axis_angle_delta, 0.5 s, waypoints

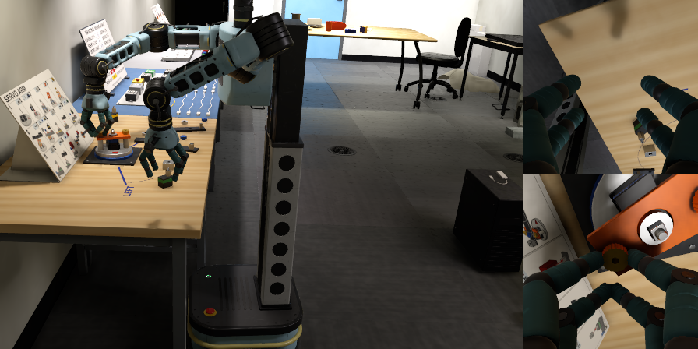R 532 -10 97, 2 8 -100, -95 32 1, 17, tips 18 -13 128, 19 21 131, -19 5 130, -19 -5 130. L 278 438 136, -6 -17 -98, 94 -34 1, 54, tips 19 35 131, 19 -35 131, -19 -35 131, -19 35 131. Base. Camera 201 1788 674, -12 -92 -37, -99 11 6

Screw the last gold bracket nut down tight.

right position: 1.0 -0.6 0.0; rotation: -0.03 -0.04 -1.00 13.9; gripper: 0.3; thumb: 0.0 2.0 -1.0; index: 0.0 -4.3 -2.7; middle: 0.0 -3.5 -2.8; ring: 0.0 3.5 -2.8
left position: 0.1 0.0 0.0; rotation: 0.54 0.84 0.03 0.2; gripper: 5.4; thumb: 0.0 -0.1 0.0; index: 0.0 0.0 0.0; middle: 0.0 0.0 0.0; ring: 0.0 0.0 0.0
base: 0.0 0.0 0.0
